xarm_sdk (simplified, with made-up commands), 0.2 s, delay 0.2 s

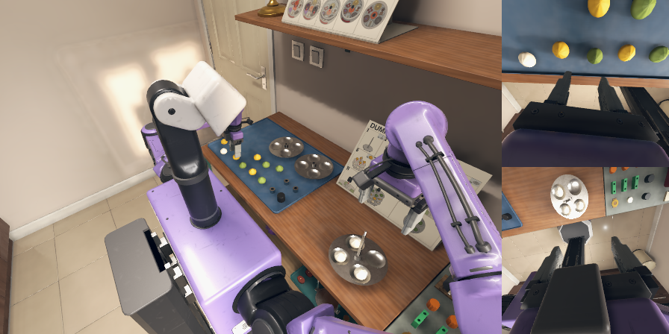R 369 -209 398, 0 0 -100, 0 -100 0, 94. L 389 537 99, -12 0 -99, -13 -99 1, 51. Base. Camera -27 -378 863, 36 66 -66, 83 -54 -10
right.set_servo_cartesian([368.9, -209.0, 398.1, -179.9, -0.1, 0.1])
right.set_gripper_position(850)
left.set_servo_cartesian([388.7, 536.6, 98.6, 179.3, 6.7, -7.4])
left.set_gripper_position(465)
base.move(0.0, 0.0, 0.0)

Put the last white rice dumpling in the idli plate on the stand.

right.set_servo_cartesian([369.2, -209.0, 398.0, -179.9, -0.1, 0.1])
left.set_servo_cartesian([385.9, 654.5, 87.2, 180.1, 12.7, -4.7])
